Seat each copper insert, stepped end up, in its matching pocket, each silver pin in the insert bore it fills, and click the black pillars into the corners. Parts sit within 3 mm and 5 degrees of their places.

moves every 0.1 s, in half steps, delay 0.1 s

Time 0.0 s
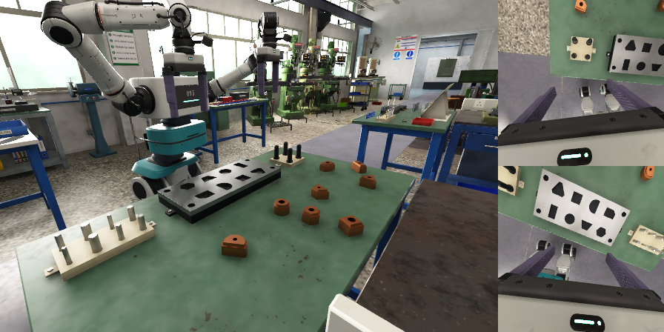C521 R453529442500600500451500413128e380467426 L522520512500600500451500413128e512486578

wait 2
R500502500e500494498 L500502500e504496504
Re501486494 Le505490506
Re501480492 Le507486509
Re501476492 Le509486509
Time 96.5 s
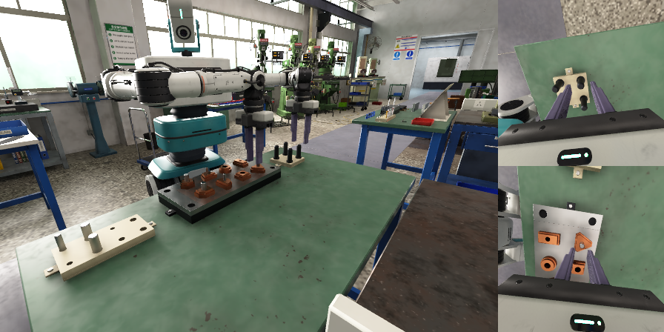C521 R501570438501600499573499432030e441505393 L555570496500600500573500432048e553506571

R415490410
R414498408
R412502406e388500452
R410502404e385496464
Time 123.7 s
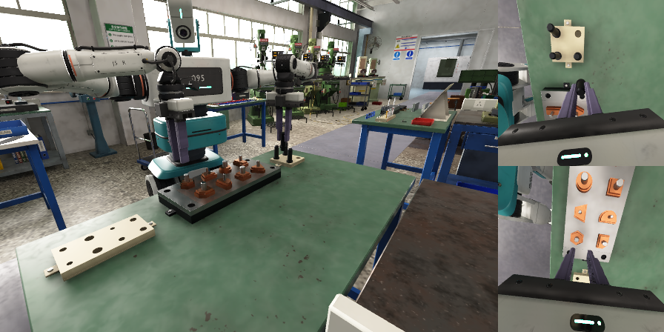C521 R443558401501600500573500432030e374498380 L527560460500600501586500450019e567498526

R413502388 L453516438496490500500e493494419
R413502388 L477526466498494502500
R419500395 L493534487
R428502405 L498534498
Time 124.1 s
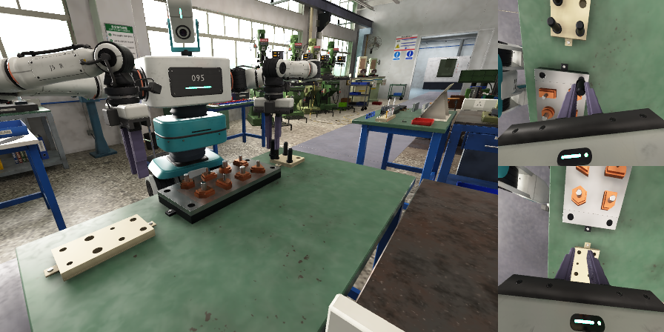C521 R424558378501600501573500432030e352502389 L521566453500600500588500453019e566499514

R450508433 L500524500
R473510464 L502514500
R489512483
R497512494
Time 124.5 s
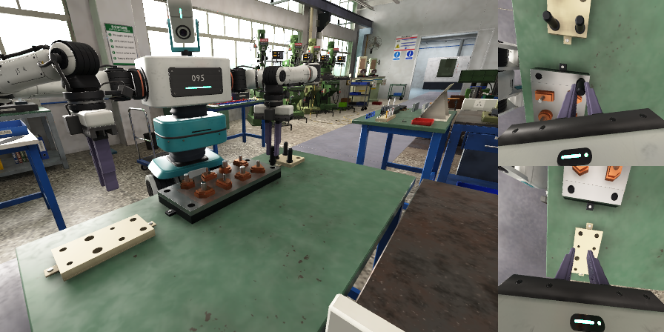C521 R419560371500600500573500432030e347503392 L522569453500600500588500453019e566501514

R500508500
R500504500
R500502500
hold
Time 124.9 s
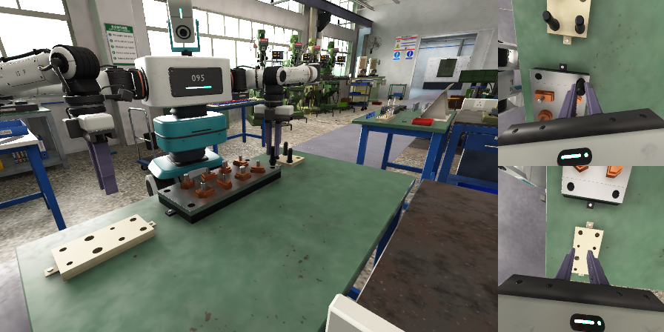C521 R418561371500600500573500432030e347503392 L522569453500600500588500453019e566501514

hold
L500506500
L500512500498500500500
L498516500
L500516500
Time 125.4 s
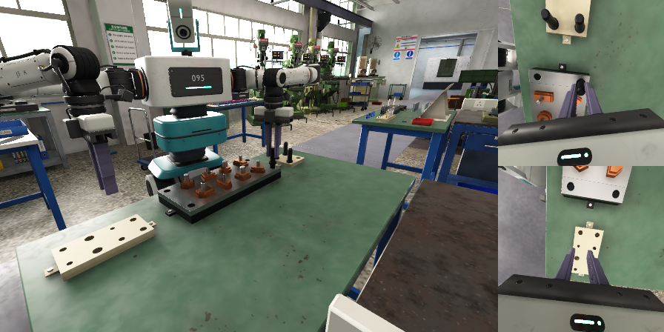C521 R418561371500600500573500432030e347503392 L522572453500600499588500453019e566502514

L500516500
L500512500
L500510500
L500508500
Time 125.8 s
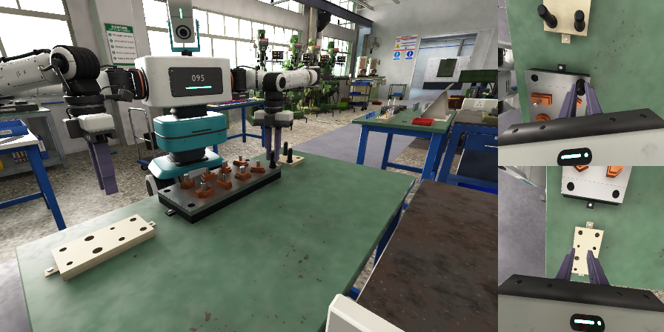C521 R418561371500600500573500432030e347503392 L522575453500600499588500453019e566503514

L500506500
L500508500
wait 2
L500502500
L500496500
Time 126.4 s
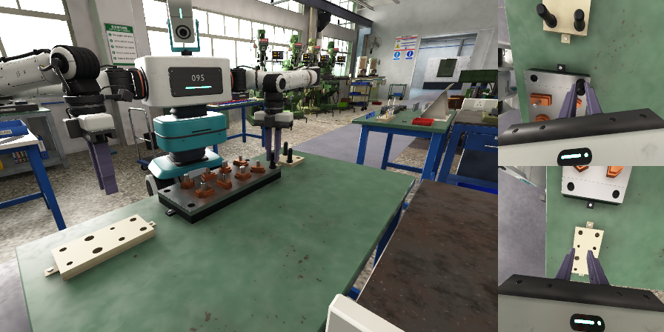C521 R418561371500600500573500432030e347503392 L522575453500600500588500453019e566504514

hold
hold
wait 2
L500496500500500500517
hold
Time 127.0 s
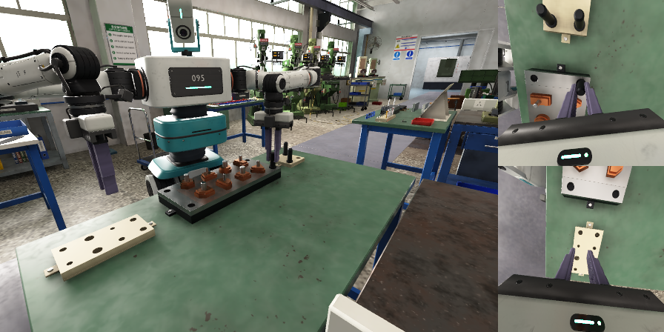C521 R418561371500600500573500432030e347503392 L522575453500600500588500453019e566504514

hold
hold
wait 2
L500494500
L500482500
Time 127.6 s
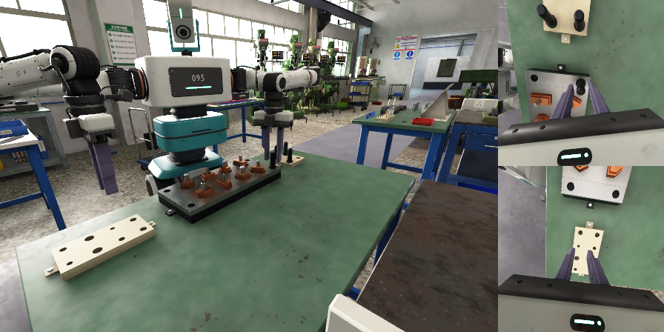C521 R418561371500600500573500432030e347503392 L522574453500600500588500453036e566503514

L503460506498500500500
L511430517496500502500
L527430540489500507500
L548456568481500510500
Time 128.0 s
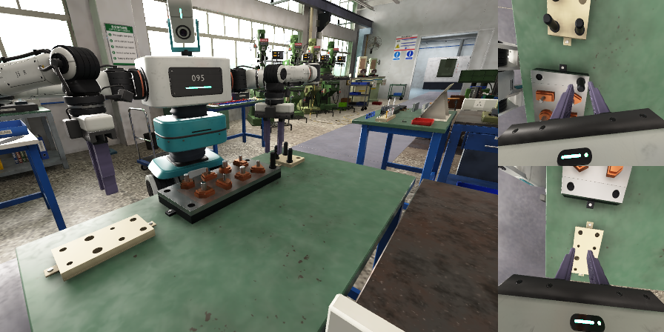C521 R418561371500600500573500432030e347503392 L523563455499600496588500453036e567499524

L561482588477500514500
L560506592475500514500
L559524587477500512500
L546544566483500509500
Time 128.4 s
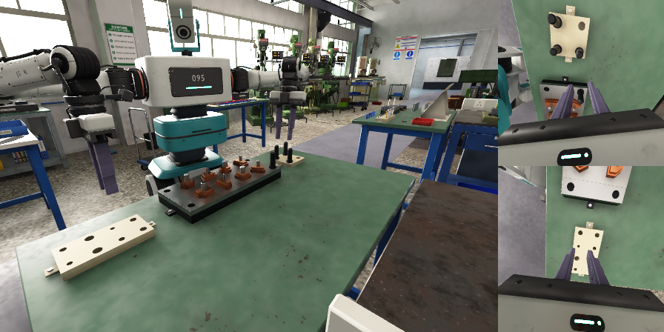C521 R419561371500600500573500432030e347503392 L537561474488597478588500453036e556505567

L529564541490500505500
L514572519496500502500
L505568506
L500548500
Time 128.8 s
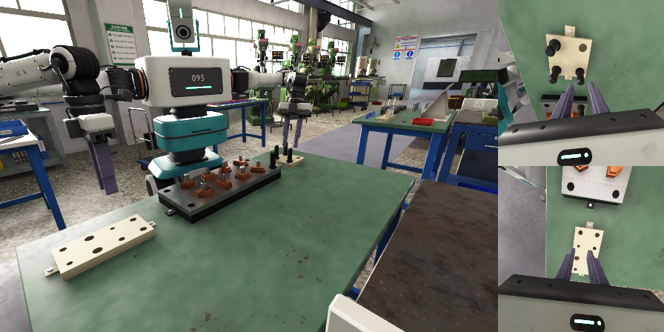C521 R418561371500600500573500431030e347503392 L542574482485594471588500453036e549505576

L500526500
L500510502
hold
hold
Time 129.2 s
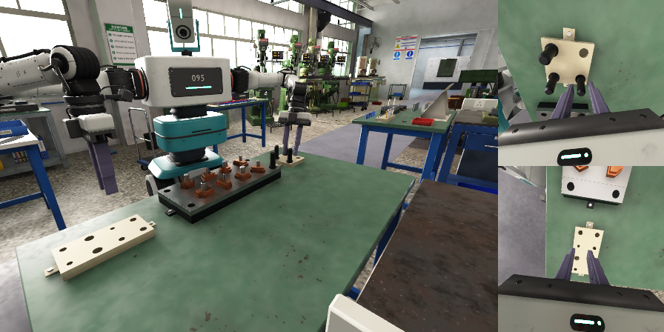C521 R418561371500600500573500432030e347503392 L542580482485595471588500453036e550506576

L500500498
L500500498500500500464
hold
hold
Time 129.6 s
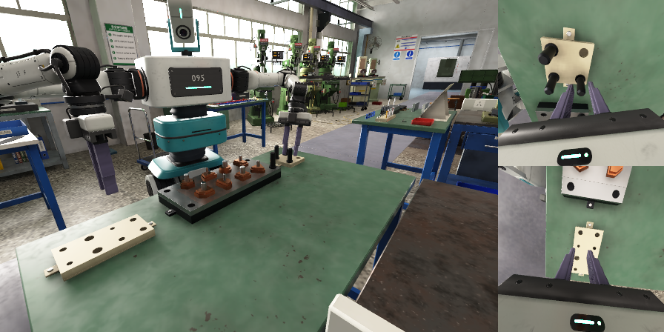C521 R418561371500600500573500432030e347503392 L542580482485595471588500453019e550506576

hold
hold
L500492502
L498480502
R500500500 L493446491
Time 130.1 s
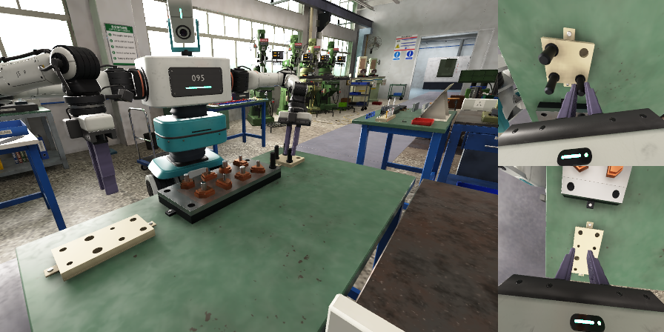C521 R419561371500600500573500432030e347503392 L542579482485595471588500453019e549505576

L486412481
L462396455
L436398424
L422426405
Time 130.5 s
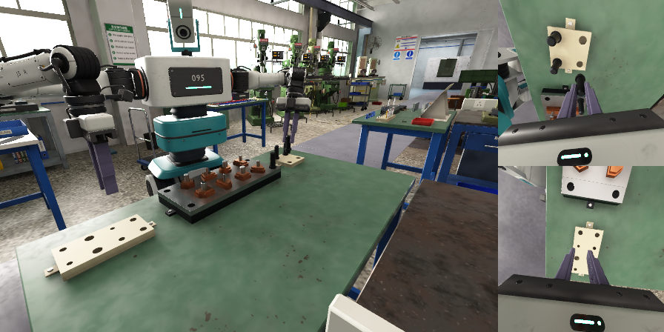C521 R419561371500600500573500432030e347503392 L536560475485595471588500453019e557505564

L413460396e557462354
L411484392e539456347
L411492392e522466343
L409500392e503476344
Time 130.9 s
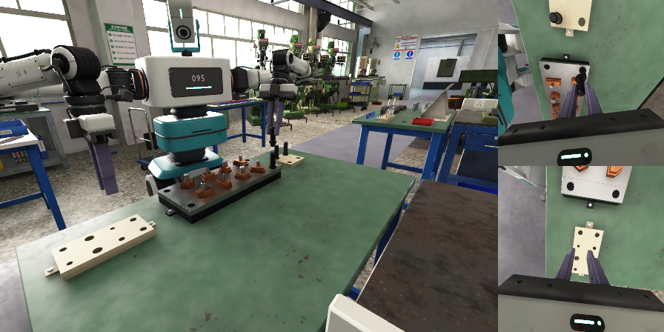C521 R419561371500600500573500432030e347503392 L514551449485595472588500453019e566497529

L411500392e483480346
L411498392e467482353
L411500392e452484361
L411500390e441490372
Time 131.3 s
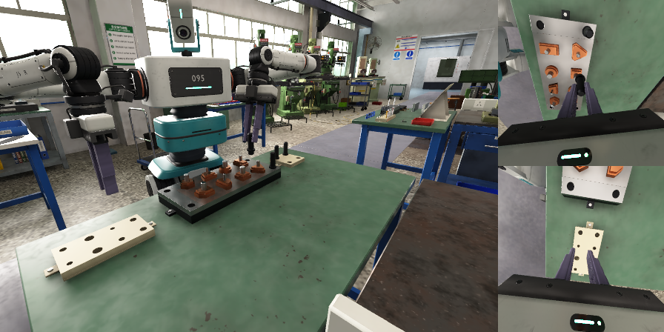C521 R419561371500600500573500432030e347503392 L493551426485595473588500453019e559492495

L411500390e428494381
L411500390e419496393
L411498392e412500404
L417502396e409504418
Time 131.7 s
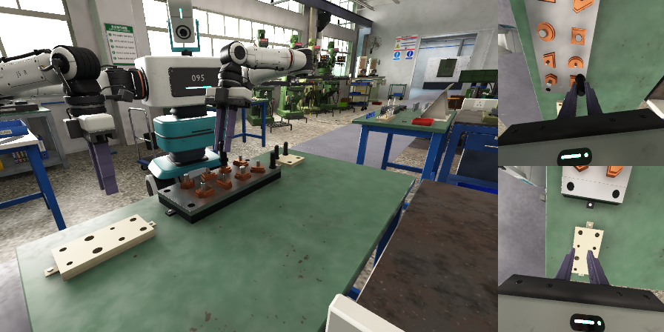C521 R419561371500600500573500432030e347503392 L475551405485595473588500453019e540491470

L424510403e410508432
L448528429
L473546460
L492558481
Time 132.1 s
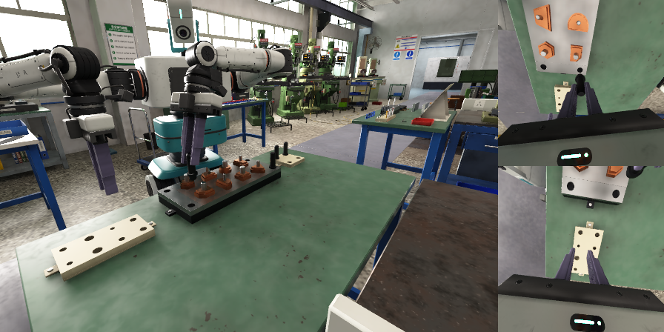C521 R418561371500600500573500432030e347504392 L460557387485595472588500453019e524494458

L501562492
L502546498
L502526500
L502512500
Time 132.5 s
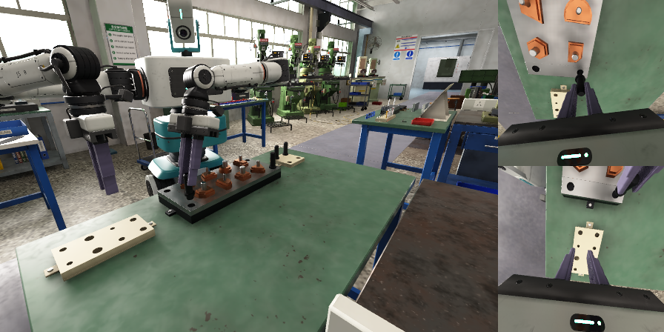C521 R419561371500600500573500432030e347504392 L459567386485595471588500453019e524500458

hold
hold
hold
L502506498
L502512498
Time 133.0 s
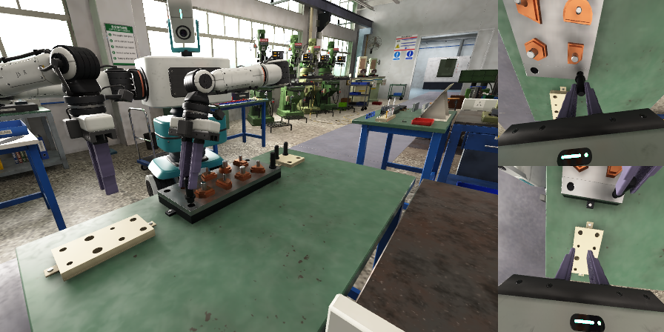C521 R418561371500600500573500432030e347504392 L460569386485595471588500453019e524500458

L500516500
L500516500
L500516500
L502514500
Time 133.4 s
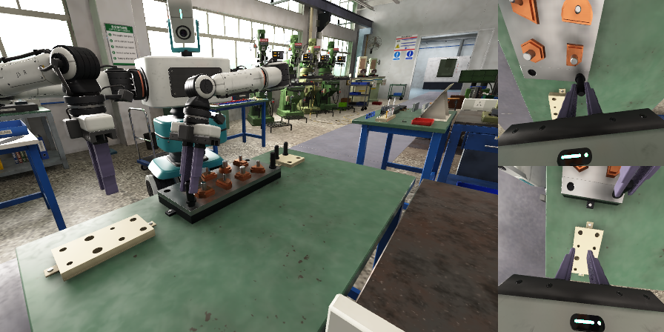C521 R418561371500600500573500432030e347504392 L460572386485595471588500453019e524502457

L500510500
L500508500
L500506500
L500508500
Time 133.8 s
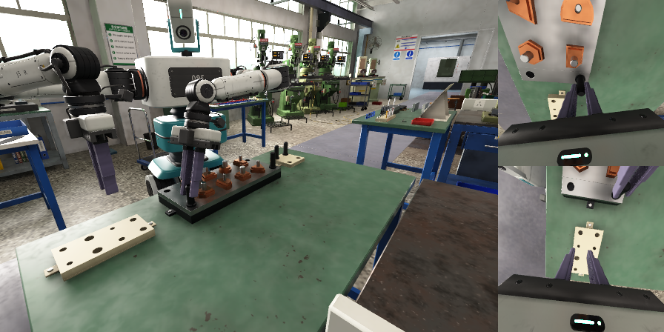C521 R418561371500600500573500432030e347504392 L460574386485595471588500453019e524503457

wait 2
L500502500
L500496500
hold
L500494500
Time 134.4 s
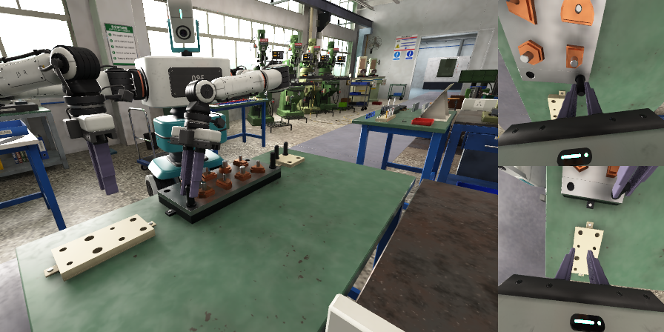C521 R419561371500600500573500432030e347504392 L460574386485595471588500453019e524503457

hold
hold
L500498500
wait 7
L500500500500500500517
hold
hold
hold
hold
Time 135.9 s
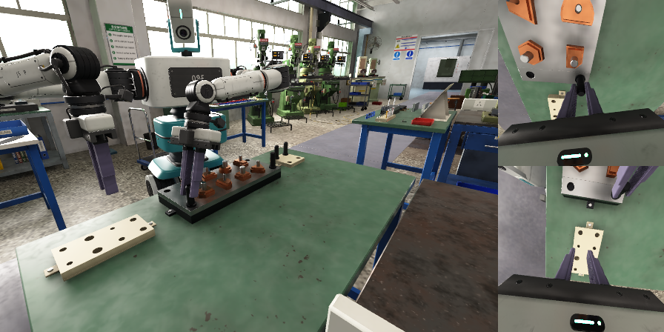C521 R418561371500600500573500432030e347504392 L460574386485595471588500453036e524503457

hold
L500498500
L500484500
L502466502
L507452513502498500500
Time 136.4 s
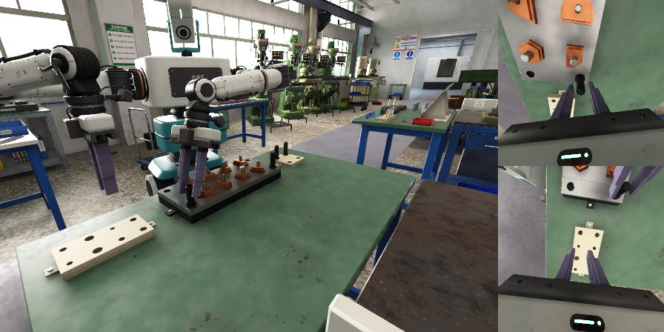C521 R418561371500600500573500432030e347504392 L460571386485595471588500453036e524501458

L518450530504496498500
L541468562510492495500
L560490594515488493500
L573500611519484492500
